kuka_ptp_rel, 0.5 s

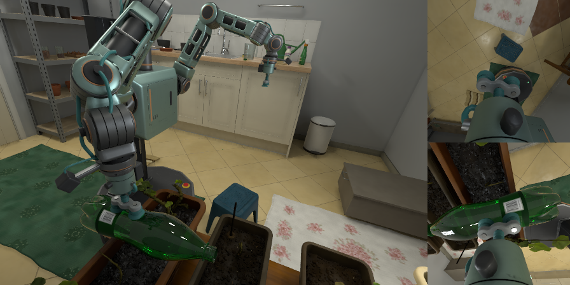R joints 142 1 -63 113 -44 -34 63, 396 -521 748, 6 -1 -100, -100 0 -6, 0. L joints 161 12 7 94 33 -65 -27, 524 320 891, 0 0 -100, 0 -100 0, 40. Torso joints 357. Camera 669 -770 1088, -31 84 -45, 92 37 7

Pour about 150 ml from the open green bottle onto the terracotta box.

R: PTP_REL {A1 -0.79, A2 -0.44, A3 1.00, A4 -4.00, A5 0.30, A6 -6.52, A7 3.08}
